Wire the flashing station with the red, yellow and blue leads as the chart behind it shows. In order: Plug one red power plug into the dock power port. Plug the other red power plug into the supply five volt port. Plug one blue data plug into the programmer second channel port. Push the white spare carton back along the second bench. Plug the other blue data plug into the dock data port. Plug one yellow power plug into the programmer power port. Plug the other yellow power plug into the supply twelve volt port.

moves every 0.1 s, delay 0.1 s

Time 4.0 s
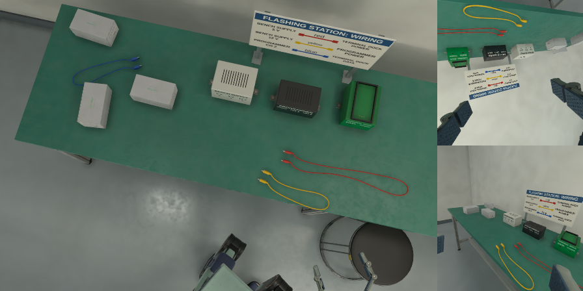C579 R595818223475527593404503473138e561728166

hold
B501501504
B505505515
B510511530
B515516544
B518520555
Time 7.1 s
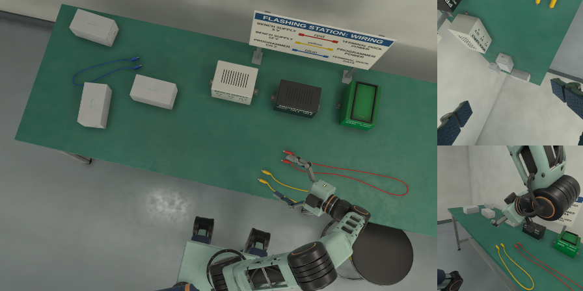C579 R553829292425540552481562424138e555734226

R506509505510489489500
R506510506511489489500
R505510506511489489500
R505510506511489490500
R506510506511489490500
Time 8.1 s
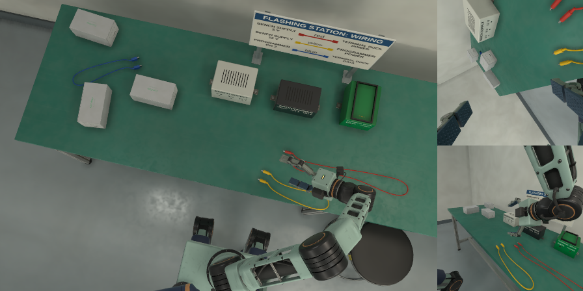C579 R560840298423551538536584460138e564741231

R505510508511488490500
R506510507511488491500
R506510507511488491500
R506510508511488491460
R506511508511488491460
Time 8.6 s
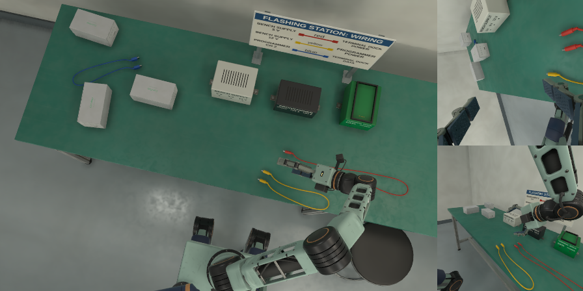C579 R562846302424556532557582490111e568746234

R506510508512487492460
R506510508511487492460
R506510508511488492460
R505510508511488492467
R506510508511487492500
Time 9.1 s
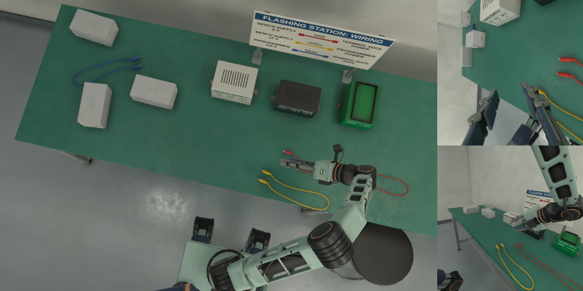C579 R566852307426562527567570525031e572752238

R505510509511487492500
R505510509512487492500
R505510509512487492500
R506510509511486492500
R506510510511486493500
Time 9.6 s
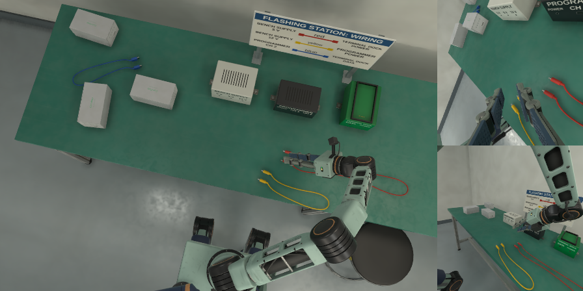C579 R568857311429566523566553553027e575756240

R506511509511487493500
R506511509511487493500
R505510510511486493500
R504510510511486493500
R505510510511486493500
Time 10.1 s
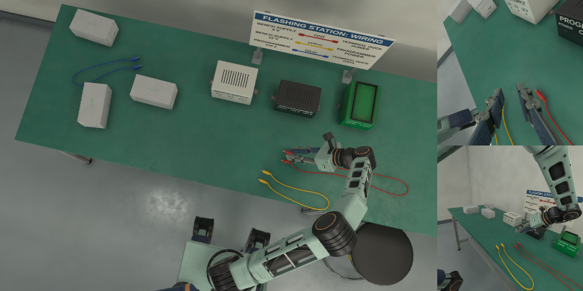C579 R571862317432571518554532578027e577762244

R505510510511486493500
R505510510511486493500
R505510511511486494500
R505510511510486494500
R504509510509487494500
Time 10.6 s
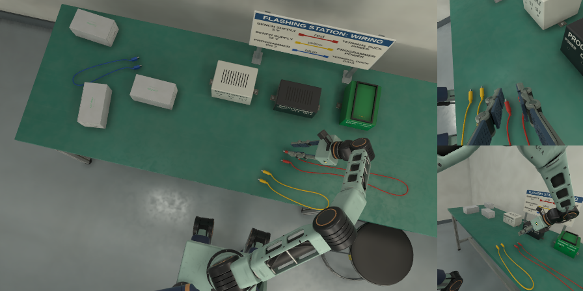C579 R574869323436575515530506595027e580769248

R502505506506492496500
hold
hold
hold
R500508499
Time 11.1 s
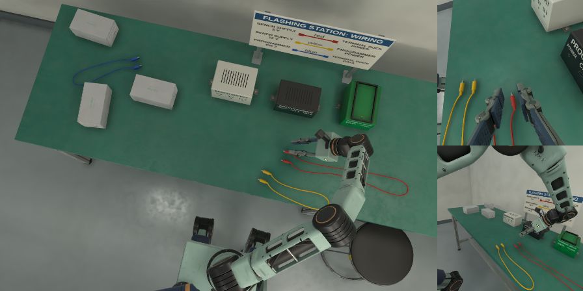C579 R574870324437577515523500597027e580770249

R500516498
R500525497500501499500
R499530497
R499531498
R500526499
